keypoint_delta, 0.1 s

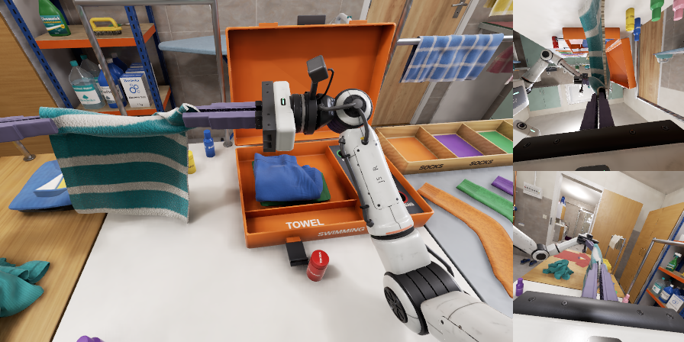R -108 197 355, -100 4 1, 0 -16 99, 6. L -332 195 326, 95 3 32, -32 7 95, 4. Base. Head -5 42. Camera 1268, 0 67 74, 100 0 0

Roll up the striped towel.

R500499499500504505500499495 L500501500502497494498503502 B500500500
